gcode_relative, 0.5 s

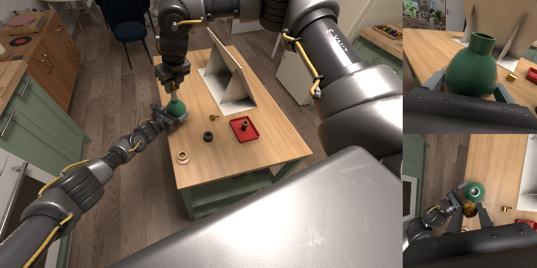R 636 -142 223, 28 7 -96, 22 -98 0, 32. L 683 -158 46, 53 -82 -22, -84 -54 0, 92. Base. Head -24 55. Camera 117 -30 652, 53 -24 -82, -41 -91 0

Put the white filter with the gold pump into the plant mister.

T1 G91 G1 X32.2 Y-8.3 Z-18.6 A0.1 B-0.2 C-2.4 S0.0
T2 G91 G1 X0.0 Y0.0 Z0.0 A0.0 B0.0 C0.0 S81.6
